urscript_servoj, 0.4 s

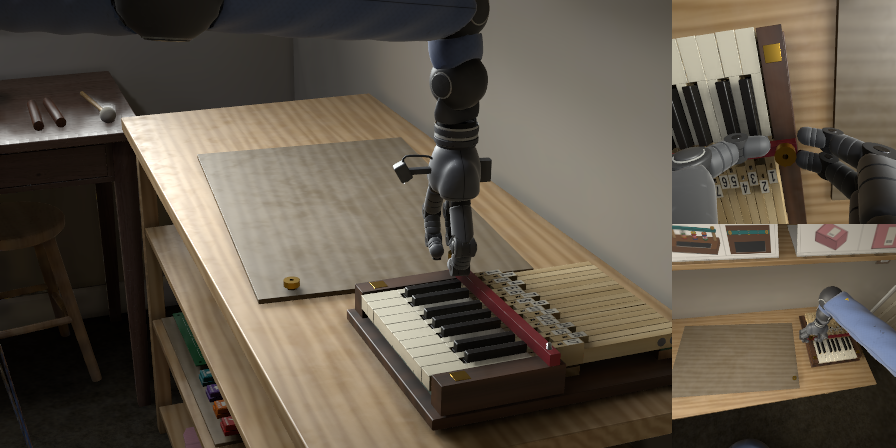R joints 101 58 -111 83 -79 7 37, 798 -572 75, -1 0 -100, 21 98 0, 30, tips 0 -28 159, 15 24 160, -15 25 160. Torso joints 678. Base. Camera 175 -1884 714, 30 88 -37, 94 -33 -1
servoj([1.7636, 1.0083, -1.9401, 1.4521, -1.3856, 0.1282, 0.6456])
rq_move(205)
set_thumb([0.000, -0.028, 0.159])
set_index([0.015, 0.024, 0.160])
set_middle([-0.015, 0.025, 0.160])
set_torso([0.678])
set_base([0.000, 0.000, 0.0000])

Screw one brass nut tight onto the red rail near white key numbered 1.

servoj([1.8127, 0.9846, -2.0294, 1.4422, -1.3361, 0.1640, -0.1264])
rq_move(211)
set_thumb([0.000, -0.024, 0.159])
set_index([0.015, 0.025, 0.160])
set_middle([-0.015, 0.024, 0.160])
set_torso([0.679])
set_base([0.000, 0.000, -0.0004])
